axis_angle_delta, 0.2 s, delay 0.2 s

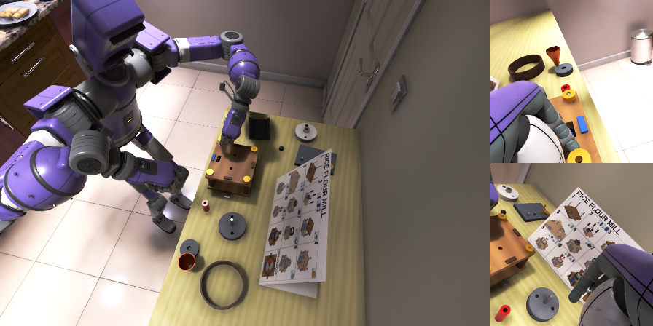R 458 -215 1163, 0 0 -100, 80 61 0, 28, tips 15 17 124, 15 76 125, 6 44 74, -10 40 66. L 421 99 998, -31 -13 -94, -39 92 0, 13, tips 16 -22 124, 16 -57 126, 6 -44 65, -10 -42 58. Base. Camera 798 -405 1786, -27 48 -83, 87 50 1

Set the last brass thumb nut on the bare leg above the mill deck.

right thumb: 0.0 0.0 0.0; middle: 0.0 0.0 0.0; ring: 0.0 0.0 0.0
left position: -0.5 0.0 -0.5; rotation: -0.34 0.94 0.05 0.7; gripper: 0.0; thumb: 0.1 -0.7 -0.1; index: 0.1 0.6 -0.2; middle: 0.0 0.0 0.0; ring: 0.0 0.0 0.0
base: 0.0 0.0 0.0
